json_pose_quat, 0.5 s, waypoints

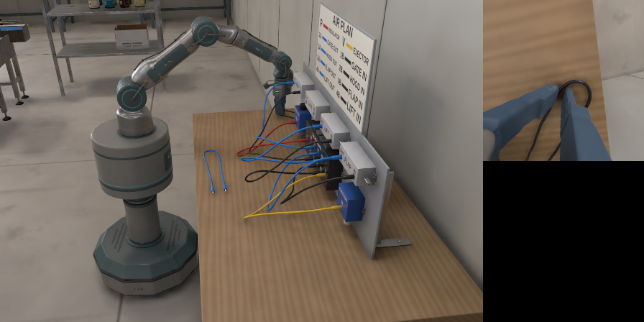R 694 151 812, 2 0 -100, 42 91 1, 11. Base. Camera 487 -1783 1663, 1 87 -50, 100 -1 -1
{"arm": {"position": [0.694, 0.151, 0.812], "rotation": [0.008, 0.214, 0.977, 0.003], "gripper": 0.011}, "base": [0.000, 0.000, 0.000]}

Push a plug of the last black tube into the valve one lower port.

{"arm": {"position": [0.601, 0.145, 0.807], "rotation": [0.002, 0.211, 0.977, 0.000]}}
